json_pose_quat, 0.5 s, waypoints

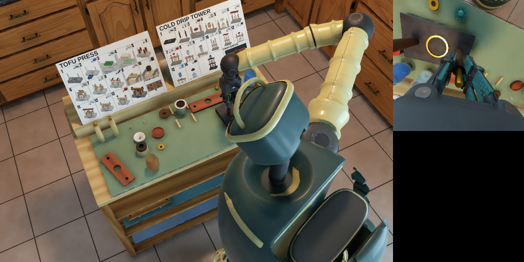R 558 -385 148, 1 1 -100, 31 95 1, 20. Base. Camera -193 465 1627, 42 -36 -83, -71 -70 -6
{"arm": {"position": [0.558, -0.385, 0.148], "rotation": [0.004, 0.157, 0.988, 0.006], "gripper": 0.020}, "base": [0.000, 0.000, 0.000]}

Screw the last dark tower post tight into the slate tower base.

{"arm": {"position": [0.559, -0.384, 0.149], "rotation": [0.006, 0.600, 0.800, 0.004], "gripper": 0.009}}
